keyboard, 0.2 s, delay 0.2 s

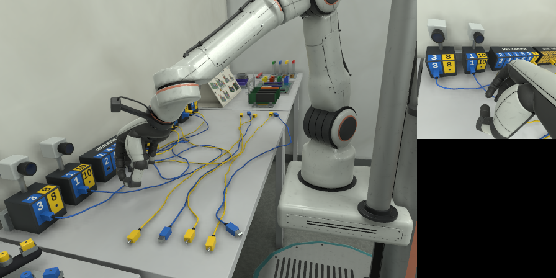R -234 352 649, -28 94 -21, -55 2 84, 7, tips 24 46 154, 25 88 157, 9 61 105, -14 57 94, -30 55 84. Base. Camera 429, -3 36 93, 100 8 0

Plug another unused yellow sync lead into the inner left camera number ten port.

> d13 f10 s18 q8
